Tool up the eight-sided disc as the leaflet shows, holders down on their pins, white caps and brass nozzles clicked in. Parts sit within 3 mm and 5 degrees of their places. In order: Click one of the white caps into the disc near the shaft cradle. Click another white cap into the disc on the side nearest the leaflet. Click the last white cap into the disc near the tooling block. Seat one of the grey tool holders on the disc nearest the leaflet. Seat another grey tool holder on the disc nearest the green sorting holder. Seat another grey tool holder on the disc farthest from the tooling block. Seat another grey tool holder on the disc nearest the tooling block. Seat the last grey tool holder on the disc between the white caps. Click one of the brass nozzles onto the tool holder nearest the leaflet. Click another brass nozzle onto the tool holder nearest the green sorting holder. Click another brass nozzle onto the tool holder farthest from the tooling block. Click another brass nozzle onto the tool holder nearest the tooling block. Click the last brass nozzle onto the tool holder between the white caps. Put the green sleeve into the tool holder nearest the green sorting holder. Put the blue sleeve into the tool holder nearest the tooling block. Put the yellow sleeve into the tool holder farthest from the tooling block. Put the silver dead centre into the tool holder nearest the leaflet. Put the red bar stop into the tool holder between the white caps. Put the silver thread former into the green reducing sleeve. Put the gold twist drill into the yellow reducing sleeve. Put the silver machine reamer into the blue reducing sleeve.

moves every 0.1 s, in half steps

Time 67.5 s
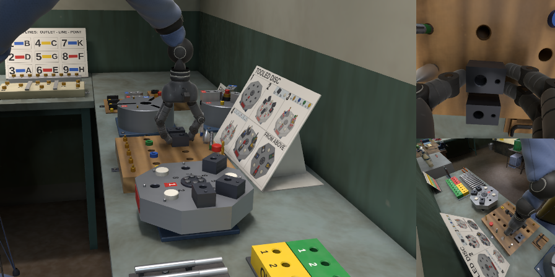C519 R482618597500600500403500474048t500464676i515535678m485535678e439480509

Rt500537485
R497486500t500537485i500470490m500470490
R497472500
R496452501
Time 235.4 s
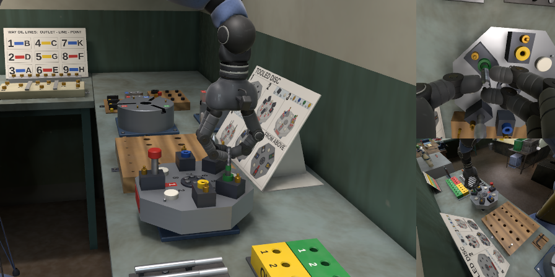C519 R515591489498600499403498475003t500484660i515514661m485505658e409478471

R498442532t500492499i500508499m500515501
R498440562t500495499i500506499m500514502
R497456588
R498480603
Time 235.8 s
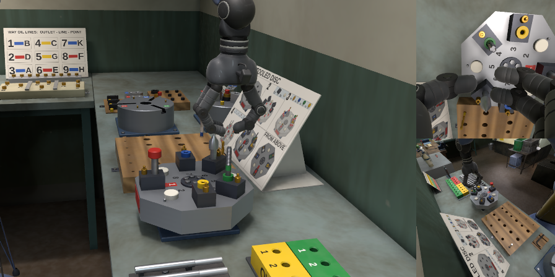C519 R515580501498600499403498475020t500477659i515521661m485519659e409472477

R497498610m500502501
R497508610
R495516609
R497524607m500501500
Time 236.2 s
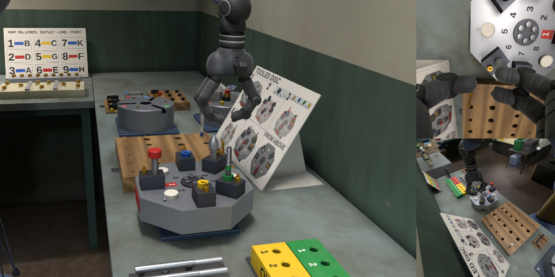C519 R514582525498600499403497475022t500477659i515521661m485520660e415471484

R497534605
R497542599
R497554593
R496566586
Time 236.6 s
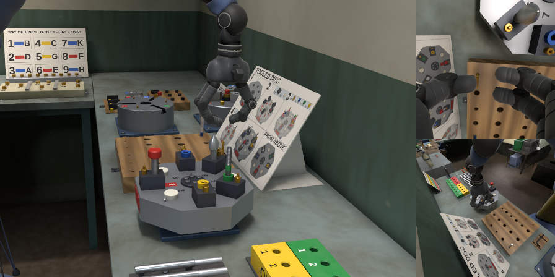C519 R514591546497600498403497475022t500477659i515521661m485521660e424474491

R496578572
R497586555
R496584534
R497574517
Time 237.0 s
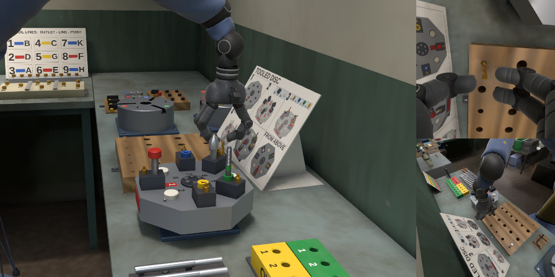C519 R514609559497600498403497475022t500477659i515521661m485521660e434482496

R497552506
R497530500
R497512500
hold
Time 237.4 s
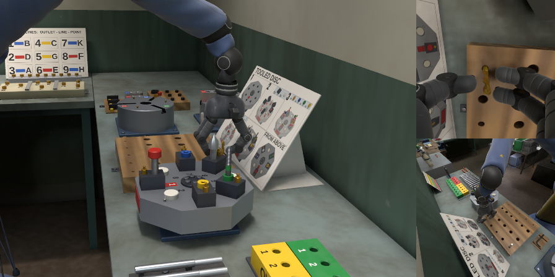C519 R514618560497600499403497475022t500477659i515521661m485521660e437486495

hold
R497496500
Rt500505500i500495500m500496500
Rm500495500
Rt500505500i500494500m500495500
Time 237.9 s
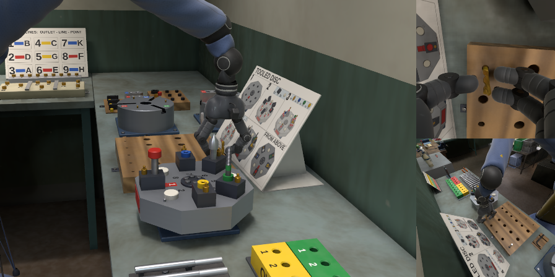C519 R514618560498600499403498475016t500480659i515518661m485519660e437486495

Rt500504500i500494499m500495500
Ri500494500m500495500
Rt500503500i500495500m500495500
Rt500503500i500495500m500495500
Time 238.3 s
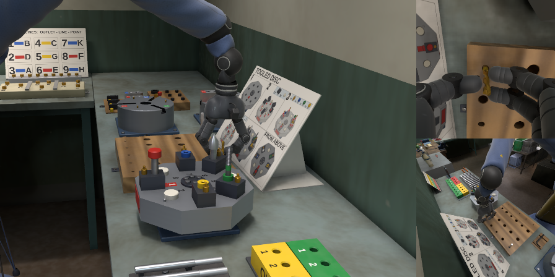C519 R514618560498600499403498475006t500484659i515512660m485513660e437486495

Rt500504500i500495500m500495500
Rt500504500m500495500
Rt500500499i500499499m500500499
Rt500502498i500497498m500499499
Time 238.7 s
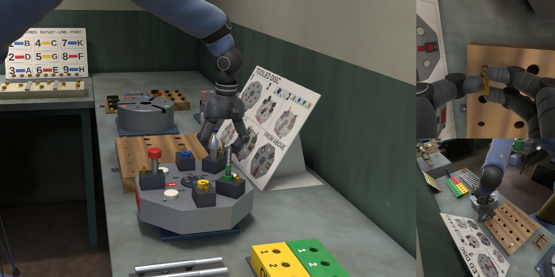C519 R514618560498600499403498475000t500487659i515510661m485508660e437486495

Rt500504497i500495497m500498498
R497494500t500505497i500495497m500497498
R497480500t500506497i500494497m500496498
R499462501
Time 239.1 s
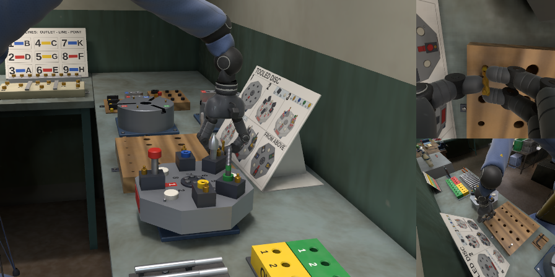C519 R514617559498600499403497475000t500487658i515510661m485506658e437486495

R497442503i500493497
R496430501m500499500
R497414497
R497404491
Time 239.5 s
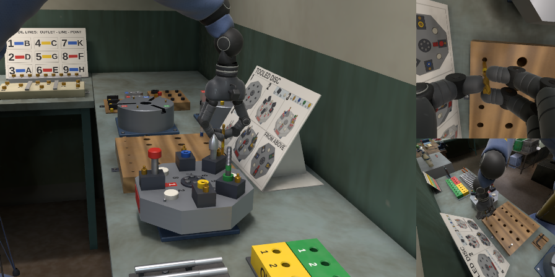C519 R514603559498600500403498475000t500488658i515510661m485504657e432479495

R495396477500502500500t500506497i500492496m500499500
R491396462
R486404442499504501500
R487414427499504501500
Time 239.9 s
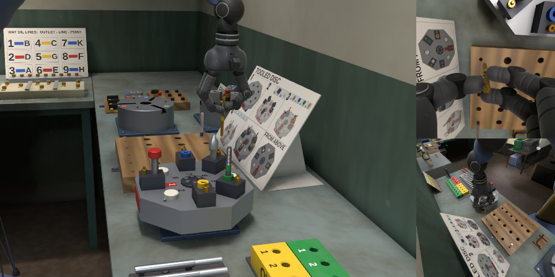C519 R513582551498600500403498476000t500488659i515510661m485504658e421470493

R484430413499506501500
R482444405499506501500
R480456398499506501500
R480466395497506500500
